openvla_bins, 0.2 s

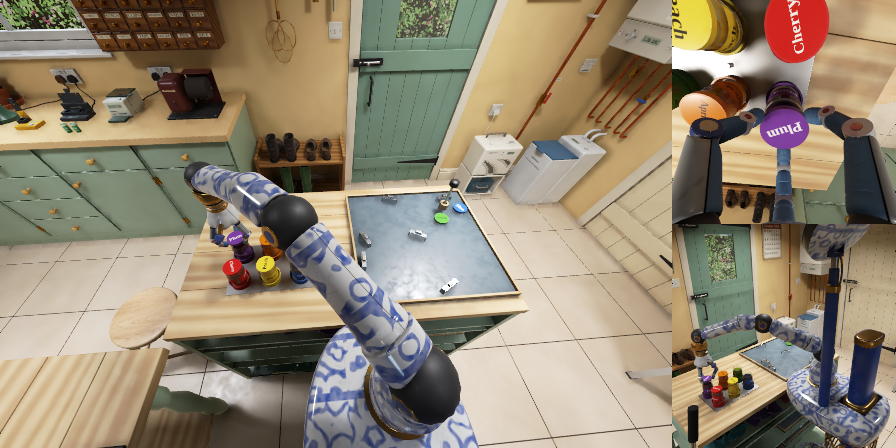R -329 44 774, 0 64 77, -95 -24 20, 50, tips 0 -33 146, 29 17 146, -29 16 146. Base. Head -4 50. Camera 742, 0 -64 -76

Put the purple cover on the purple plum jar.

128 133 133 128 128 128 64 128 128 128 128 128 128 128 128 128 128 128 128 128 128
